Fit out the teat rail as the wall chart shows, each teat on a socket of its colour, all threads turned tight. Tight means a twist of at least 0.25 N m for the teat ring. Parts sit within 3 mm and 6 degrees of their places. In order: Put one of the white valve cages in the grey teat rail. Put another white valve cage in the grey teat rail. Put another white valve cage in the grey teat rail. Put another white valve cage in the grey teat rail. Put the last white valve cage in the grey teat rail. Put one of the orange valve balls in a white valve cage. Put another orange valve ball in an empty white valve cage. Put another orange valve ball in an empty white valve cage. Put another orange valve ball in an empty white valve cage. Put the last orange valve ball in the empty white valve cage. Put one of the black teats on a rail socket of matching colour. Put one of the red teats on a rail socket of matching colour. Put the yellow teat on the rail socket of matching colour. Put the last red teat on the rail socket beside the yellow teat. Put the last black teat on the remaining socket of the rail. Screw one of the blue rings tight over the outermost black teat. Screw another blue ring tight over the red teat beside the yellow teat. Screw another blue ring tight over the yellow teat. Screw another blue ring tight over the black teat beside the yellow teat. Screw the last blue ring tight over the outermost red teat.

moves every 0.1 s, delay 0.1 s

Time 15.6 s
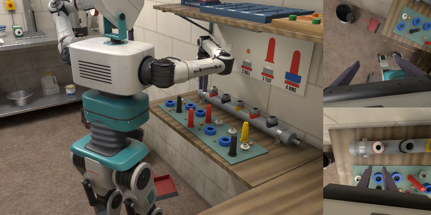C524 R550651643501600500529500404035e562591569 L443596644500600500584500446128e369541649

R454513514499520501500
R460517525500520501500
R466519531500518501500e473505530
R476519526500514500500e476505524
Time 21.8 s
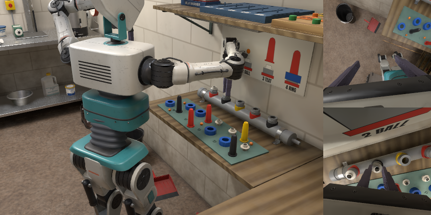C524 R583650628500600500510500400035e570591555 L443597644500600500584500446128e369541649

R495481487e505491487
R491486478
R487497468
R485506461500500501500
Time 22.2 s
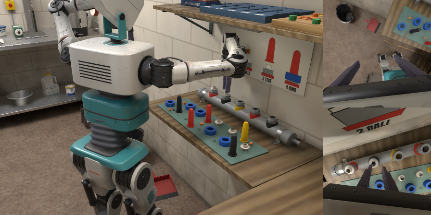C524 R580643623501600500510500400035e572587549 L443597644500600500584500446128e369541649

R483516458
R483520459
R483522460
R484523461
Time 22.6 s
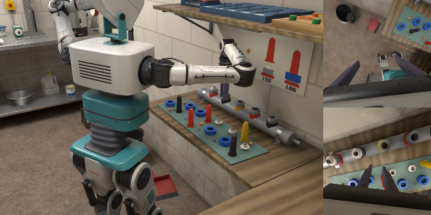C524 R574648605500600500510500400035e575591530 L443597644500600500584500446128e369541649

R485524462
R486524465
R489521474
R493516484
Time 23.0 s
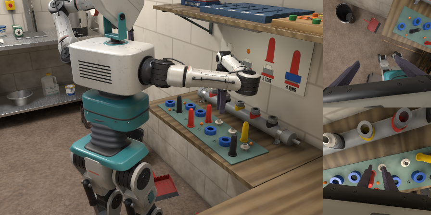C524 R567659588500600500510500400035e574593513 L443597644500600500584500446128e369541649

R496509493
R499503498
hold
hold
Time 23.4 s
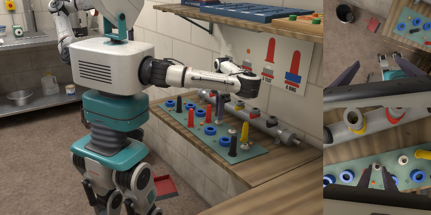C524 R565663584500600500510500400035e573593509 L443597644500600500584500446128e369541649

R500505500
R500511500
R501513500e500500500
R501510500e500500500
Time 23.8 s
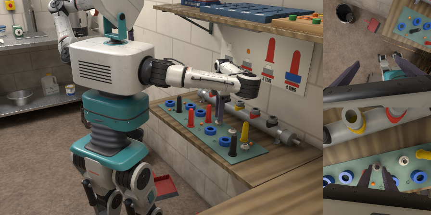C524 R565665584500600500509500400035e573594509 L443597644500600500584500446128e369541649

R500506500e500500500
hold
hold
R500500500500500500480
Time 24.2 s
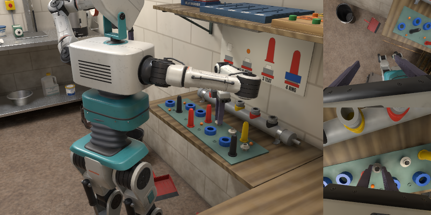C524 R565668584500600500510500400035e573594509 L443597644500600500584500446128e369541649

hold
hold
hold
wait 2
R500498500
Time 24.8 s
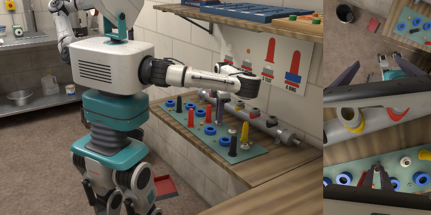C524 R566668584500600500510500400020e573594509 L443597644500600500584500446128e369541649

R502490502
R506481505
R512472510
R517465514
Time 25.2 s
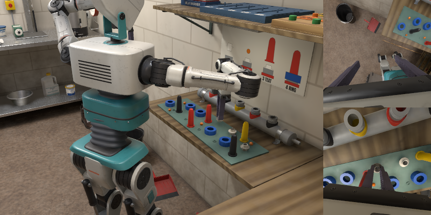C524 R567663585500600500510500400020e573593510 L443597644500600500584500446128e369541649

R520462517
R522463518
R527469520
R532476523e503491527
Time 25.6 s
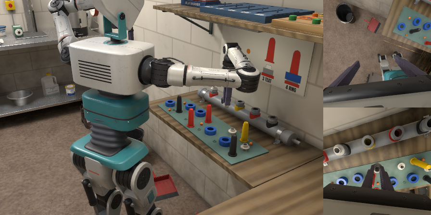C524 R576646593499600500510500400020e575590518 L443597644500600500584500446128e369541649

R536486523
R536493522
R530499517
R522503512
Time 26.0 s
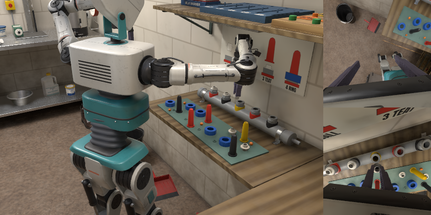C524 R591641603498600500510500400020e575588530 L443597644500600500584500446128e369541649

R512503506
hold
hold
hold
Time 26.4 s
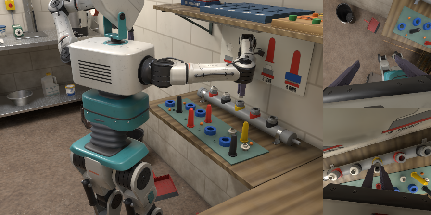C524 R595641606500600500510500400020e575587535 L443597644500600500584500446128e369541649

R500508500
R500515499500499500500
R500516499500492500500
R501513500500485500500
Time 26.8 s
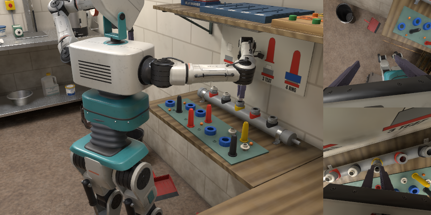C524 R595646605500600500512500401020e575589534 L443597644500600500584500446128e369541649

R500511500500482500500
R500509500500483500500
R500506500500490500500
R500502500500497500500
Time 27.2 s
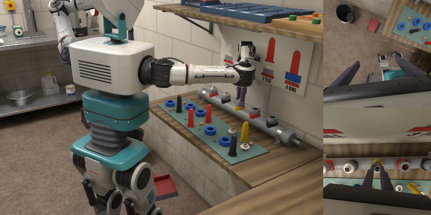C524 R596650605500600500536500407020e575591534 L443597644500600500584500446128e369541649

hold
hold
R500501500500500500515
hold
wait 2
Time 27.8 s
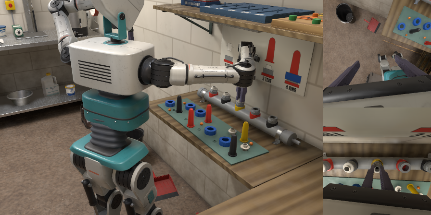C524 R595650605500600500537500407023e575591534 L443597644500600500584500446128e369541649

R500500500
hold
R500494499
R499483498
R497475493e501488493
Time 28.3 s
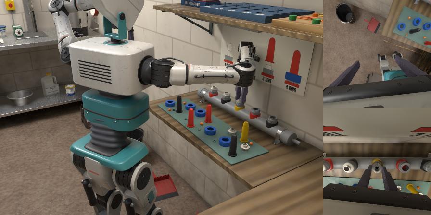C524 R595649605500600500537500407035e575591534 L443597644500600500584500446128e369541649

R493474485
R489483475
R485497465
R483511459
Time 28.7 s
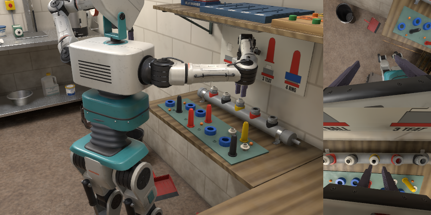C524 R593640599500600500537500407035e575587527 L443597644500600500584500446128e369541649

R482520458
R482525458
R482527459
R483528461
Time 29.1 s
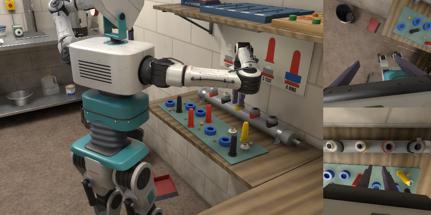C524 R586646583500600500537500407035e573588507 L443597644500600500584500446128e369541649

R483529462
R486526468
R490521478
R494515488
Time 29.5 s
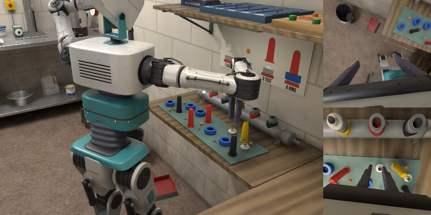C524 R579659564500600500537500407035e566587490 L443597644500600500584500446128e369541649

R498507495
hold
hold
R501505500
